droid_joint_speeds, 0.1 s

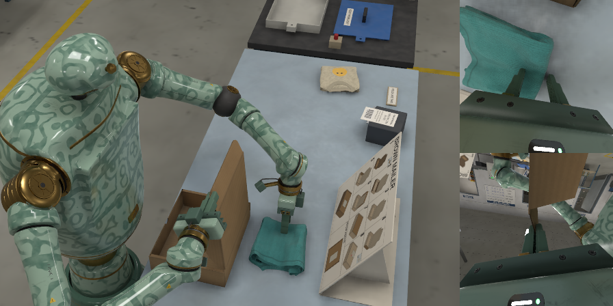R joints 51 49 -60 117 -47 40 70, 390 -18 312, -4 100 1, -93 -4 -37, 2. L joints 60 35 -70 75 97 -87 66, 529 210 22, 2 -20 -98, -10 98 -20, 45. Torso joints 357. Base. Camera 775 -978 1366, -25 71 -66, 95 32 -1

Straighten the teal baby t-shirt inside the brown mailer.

[0.00, 0.00, 0.00, 0.00, 0.00, 0.00, 0.00, 1.00, -0.01, -0.01, 0.00, 0.00, -0.01, 0.01, 0.00, 0.59, 0.000, 0.000, 0.000, 0.00]
